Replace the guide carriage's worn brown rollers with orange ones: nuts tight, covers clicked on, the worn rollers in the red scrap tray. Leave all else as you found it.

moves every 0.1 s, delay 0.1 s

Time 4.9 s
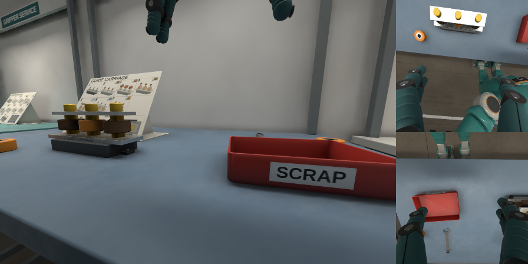C509 R504473297499600500404499528126t500425646i512574647m488574647e575429277 L425444302500600499596500473126t500575645i512426647m488426647e387416245

hold
B500501500
B500504500
B501509499
B501513498
B502517498
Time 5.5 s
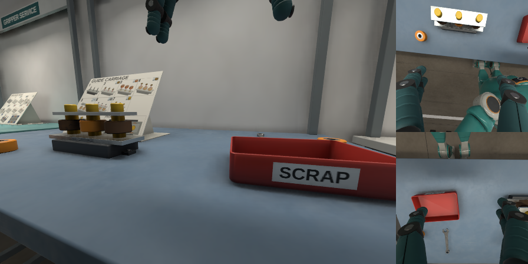C509 R504473297499600500404499528126t500425646i512574647m488574647e574429277 L426444302500600499596500473126t500575645i512426647m488426647e386416246

B502521498
B502525498
B502528497
B503530497
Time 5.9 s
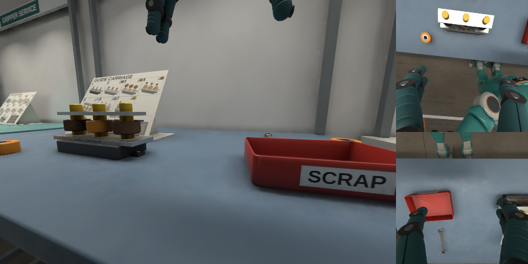C509 R504473297499600500404499528126t500425646i512574647m488574647e575429277 L426444302500600499596500473126t500575645i512426647m488426647e387416245

B503533497
B503535496
B503536496
B503537496
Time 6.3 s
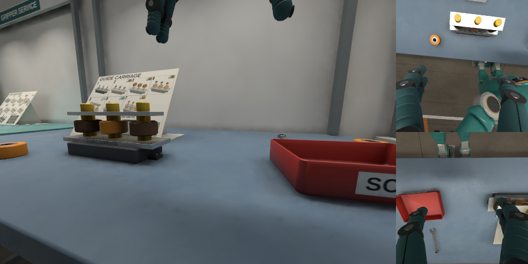C509 R504473297499600500404499528126t500425646i512574647m488574647e575429277 L426444302500600499596500473126t500575645i512426647m488426647e387416245

B504538496
B504537496
B503536496
B503536496
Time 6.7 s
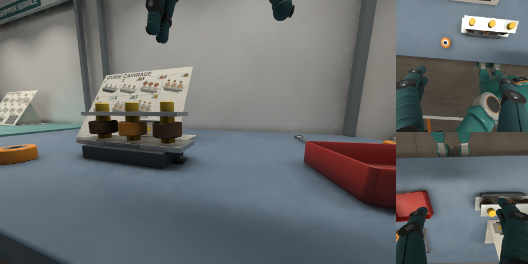C509 R504473297499600500404499528126t500425646i512574647m488574647e573429278 L425444302500600499596500473126t500575645i512426647m488426647e386416246

B503535497
B503532497
B503529497
B502527497
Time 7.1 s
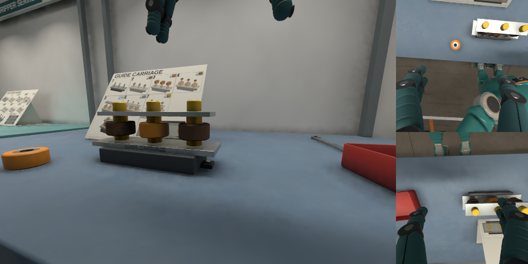C509 R504473297499600500404499528126t500425646i512574647m488574647e574429277 L425444302500600499596500473126t500575645i512426647m488426647e386416246

B502524498
B502520498
B501516498
B501512498
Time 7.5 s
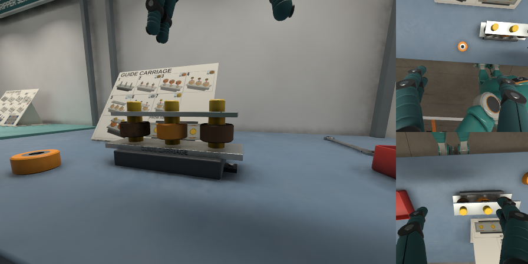C509 R504473297500600500404500528126t500425646i512574647m488574647e575429277 L425444302500600499596500473126t500575645i512426647m488426647e388416245

B501508499
hold
hold
hold
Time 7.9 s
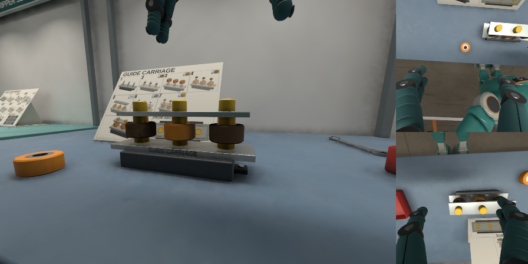C509 R504473297500600500404500528126t500425646i512574647m488574647e575429277 L425444302500600499596500473126t500575645i512426647m488426647e388416245

hold
hold
hold
hold
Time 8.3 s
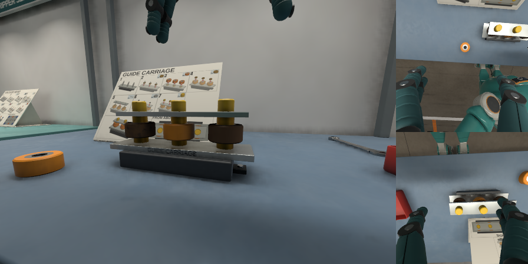C509 R504473297499600500404499528126t500425646i512574647m488574647e575429277 L426444302500600499596500473126t500575645i512426647m488426647e387416245

R498502502501499501500
R495504505503498503500
R493506508504498504500
R491507511505497505500
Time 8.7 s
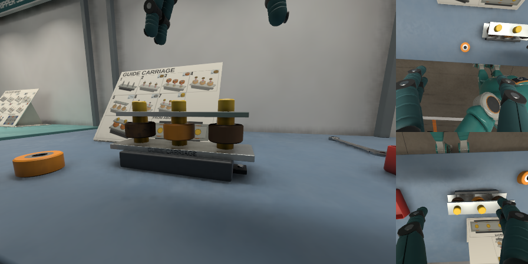C509 R503474298497600502404497527126t500425646i512574647m488574647e575429277 L425444302500600499596500473126t500575645i512426647m488426647e387416245

R487508513507495507500
R484509514509494509500
R482509516510493510500
R479508518511492512500
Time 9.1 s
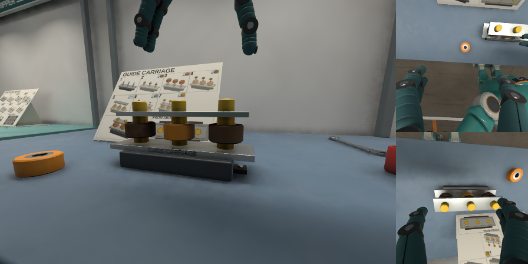C509 R497477304487598512403485520126t500425646i512574647m488574647e576433279 L425444302500600499596500473126t500575645i512426647m488426647e387416245

R476506519513491514500e506521508
R474503519515489515500e506523508
R471500518517488516500e506523507
R469496516519486517500e508524506
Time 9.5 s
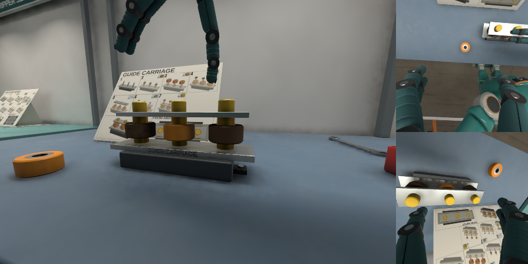C509 R487480313466590527407464501126t500425646i512574647m488574647e578441282 L425444302500600499596500473126t500575645i512426647m488426647e387416245

R468490512521485518500e507526506
R469485507522484519500
R470479502524483521500
R473474497526482521500
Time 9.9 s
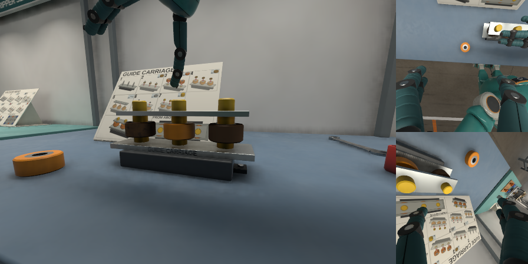C509 R472475319437567540422446468126t500425646i512574647m488574647e581452285 L425443302500600499596500473126t500575645i512426647m488426647e387416245

R477472491528482520500
R482473487529483520500
R487479486530484518500e509532499
R492490486530485514500e510525497
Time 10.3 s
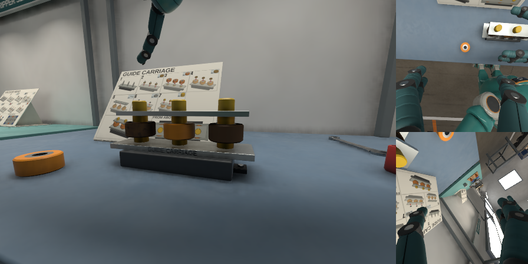C509 R462462315412527540452449428126t500425646i512574647m488574647e585465286 L425443302500600499596500473126t500575645i512426647m488426647e387416245

R495501485530485511500e507523497
R496508482527485509500e506520497
R497507478523483508500e504510498
R497500472517480507500
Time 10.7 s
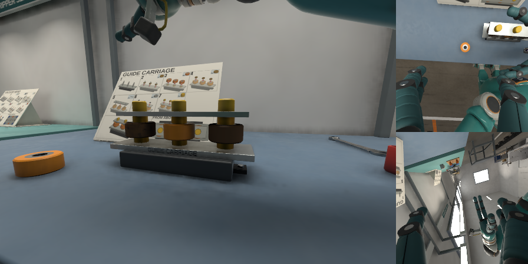C509 R458460308403496523478481404126t500425646i512574647m488574647e588475284 L425444302500600499596500473126t500575645i512426647m488426647e387416245

R498493468510478504500e499492501
R500488466505476500500e496483502
R503492467501475494500e495479502
R506499470500476488500e493478502
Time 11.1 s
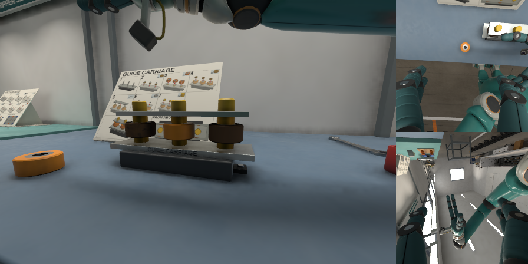C509 R458458294401488489511498401126t500425646i512574647m488574647e588472285 L426443302500600499596500473126t500575645i512426647m488426647e387416245

R509508474499479482500e493477501
R512515479499482477500e494476500
R515521486500486473500e493478500
R519525494501491470500e492480500
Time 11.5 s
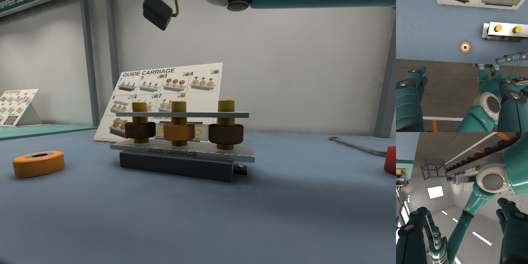C509 R461461281410512459540490409126t500425646i512574647m488574647e586462285 L425444302500600499596500473126t500575645i512426647m488426647e387416245

R522525502501496468500e493480499
R525525510502501466500e494479498
R528523515503505466500e493480498
R530519519504508467500e494480497
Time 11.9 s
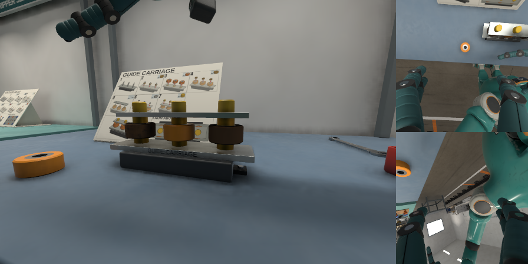C509 R471473282428551453538472412126t500425646i512574647m488574647e583454284 L425444302500600499596500473126t500575645i512426647m488426647e387416245

R531514523505512468500e494482497
R532511525506514470500e493482497
R532507525506516473500e495486497
R531501525507517475500e495484496
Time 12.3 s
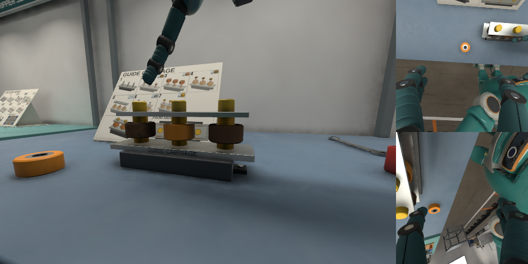C509 R486481292454582467507467406126t500425646i512574647m488574647e581446283 L426444302500600499596500473126t500575645i512426647m488426647e387416245

R530499524507518478500e494486497
R527495521507517480500e495488497
R525494518507516483500e495491498
R522493516507515486500e496492498
